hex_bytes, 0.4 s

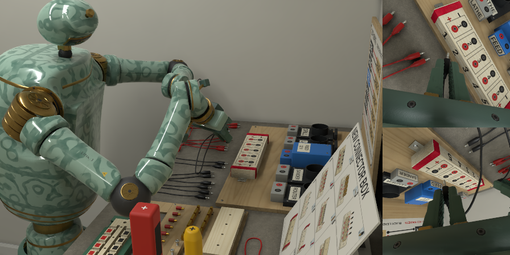R 80 488 1244, 48 73 48, -71 1 70, 10. L 78 535 1434, 66 74 16, 47 -24 -85, 10. Base. Camera 625, -1 34 94, 100 3 0

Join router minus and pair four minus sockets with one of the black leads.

7D357A79F8E28158F0FF591BA0671B6D2611261FFC800800800
